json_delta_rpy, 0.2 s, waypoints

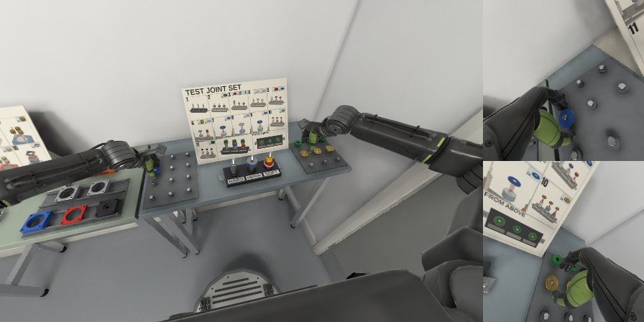R 543 -373 870, 0 -1 -100, 98 -18 0, 46, tips 15 16 124, 23 77 125, 6 78 125, -10 40 66, -21 39 60. L 560 259 821, 0 -1 -100, -99 -15 0, 50, tips 15 -14 125, 24 -79 125, 6 -79 125, -10 -40 66, -21 -39 60. Base. Head -10 48. Camera 100 -14 1330, 66 -12 -75, -17 -98 0

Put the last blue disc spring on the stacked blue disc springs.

{"right": {"position": {"x": 0.0, "y": 0.0, "z": -0.1}, "grip": 0.49, "thumb": {"thumb_x": 0.1, "thumb_y": 0.1, "thumb_z": 0.0}, "index": {"index_x": 0.1, "index_y": 0.6, "index_z": 0.0}, "middle": {"middle_x": 0.0, "middle_y": 0.3, "middle_z": 0.1}, "ring": {"ring_x": -0.1, "ring_y": -0.1, "ring_z": -0.1}, "little": {"little_x": 0.4, "little_y": 0.1, "little_z": 0.1}}, "left": {"position": {"x": 0.1, "y": 0.2, "z": 0.0}, "grip": 0.42, "thumb": {"thumb_x": 0.0, "thumb_y": -5.0, "thumb_z": 0.0}, "index": {"index_x": 0.0, "index_y": 5.0, "index_z": 0.0}, "middle": {"middle_x": 0.0, "middle_y": 5.0, "middle_z": 0.0}, "ring": {"ring_x": -0.1, "ring_y": 0.1, "ring_z": -0.2}, "little": {"little_x": 0.2, "little_y": 0.0, "little_z": 0.1}}, "base": {"forward": -0.1, "left": -0.1, "turn_left": 0.0}}
